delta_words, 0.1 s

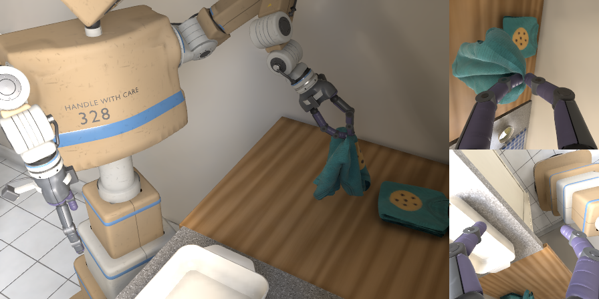R -296 635 633, 13 99 5, -35 0 94, 106, tips 0 -62 146, 0 61 146. L 293 591 899, 66 71 -24, 66 -70 -25, 0, tips 0 7 147, 0 -9 148. Base. Camera 1720, 0 58 81, 100 0 0

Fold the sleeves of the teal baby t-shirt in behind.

R right 0 tipaway 0 open 1t500500500i500501500 L right 0t500463474i500549459 B500500500
